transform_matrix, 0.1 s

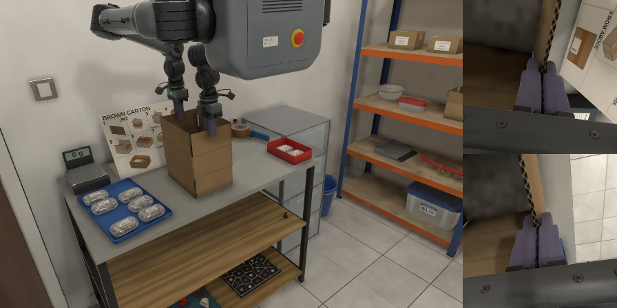R 206 75 262, 0 0 -100, -100 -6 0, 7. L 460 90 262, 0 0 -100, 100 6 0, 7. Base. Camera -770 594 714, 76 -47 -44, -54 -84 -3
right matrix: 0.060 -0.998 -0.001 0.206 -0.998 -0.060 0.002 0.075 -0.002 0.001 -1.000 0.262; gripper: 0.007
left matrix: -0.060 0.998 0.001 0.460 0.998 0.060 0.002 0.090 0.002 0.001 -1.000 0.262; gripper: 0.007
base: 0.000 0.000 0.000

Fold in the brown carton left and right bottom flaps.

right gripper: 0.047
left matrix: -0.061 0.998 0.000 0.459 0.998 0.061 0.001 0.091 0.001 0.000 -1.000 0.261; gripper: 0.047
